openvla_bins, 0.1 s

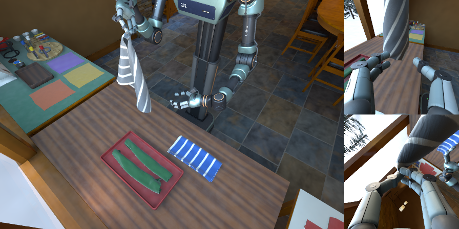R -183 -345 711, 17 95 -24, 53 12 84, 0, tips 0 -5 143, 12 4 144, -12 5 145. L 17 -87 927, -91 -11 40, 35 -74 58, 49, tips 0 34 146, 12 -33 147, -12 -33 147. Base. Camera 1724, 0 -62 -78

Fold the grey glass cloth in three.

128 128 128 128 128 128 0 128 128 128 128 128 128 128 128 128 128 128 128 128 128 128 100 128 128 128 128 128 128 128 128 128 128 128 128
